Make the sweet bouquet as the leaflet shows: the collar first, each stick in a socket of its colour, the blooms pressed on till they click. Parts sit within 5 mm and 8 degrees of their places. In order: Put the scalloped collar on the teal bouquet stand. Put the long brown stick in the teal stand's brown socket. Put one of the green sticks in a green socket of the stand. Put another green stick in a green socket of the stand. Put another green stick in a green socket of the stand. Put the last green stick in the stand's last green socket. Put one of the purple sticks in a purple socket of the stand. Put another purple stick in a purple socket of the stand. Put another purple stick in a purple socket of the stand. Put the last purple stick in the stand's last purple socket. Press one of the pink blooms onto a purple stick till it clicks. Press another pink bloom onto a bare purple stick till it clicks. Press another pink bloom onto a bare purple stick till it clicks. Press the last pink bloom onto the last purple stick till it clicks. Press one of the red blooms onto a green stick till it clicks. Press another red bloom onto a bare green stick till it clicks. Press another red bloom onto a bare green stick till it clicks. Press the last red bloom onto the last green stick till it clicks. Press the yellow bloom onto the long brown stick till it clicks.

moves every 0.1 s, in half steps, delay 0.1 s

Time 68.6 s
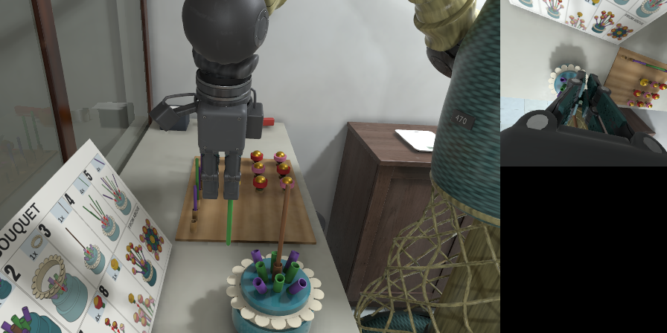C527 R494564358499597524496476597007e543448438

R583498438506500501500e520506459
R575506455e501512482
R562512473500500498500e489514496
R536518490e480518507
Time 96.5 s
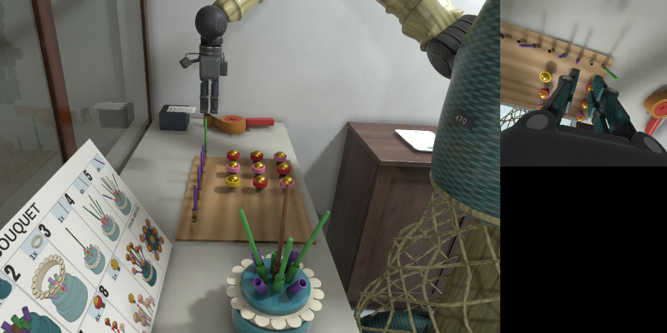C527 R472580506499600500495500600026e557464569

R467528567
R478526541
R489520516
R497514504
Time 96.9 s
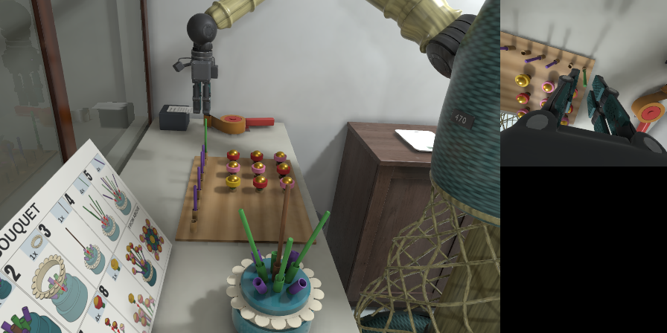C527 R465587521500600500496500600026e556470573

R500506498
hold
hold
hold
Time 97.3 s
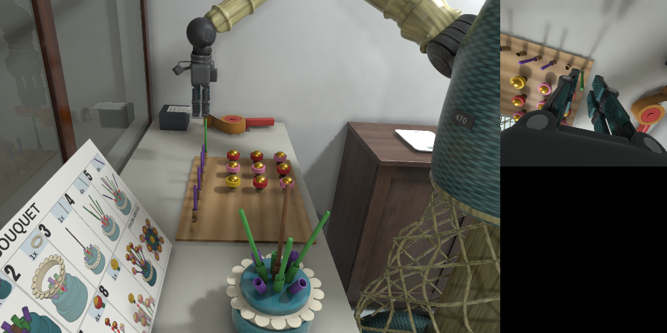C527 R465589522500600500496500600026e555471573

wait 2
R501498496
hold
R500498498
hold
R500502500
